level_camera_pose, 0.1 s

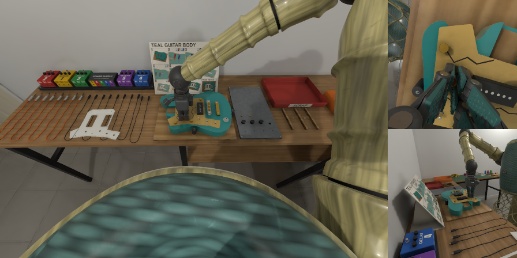R -53 552 464, 0 100 0, -1 0 100, 6. Base. Head 7 55. Camera 635, 0 82 57, 100 0 0
R487638366500600500499500600006 B500500500 E500500

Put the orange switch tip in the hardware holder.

R487638366500600500499500600000
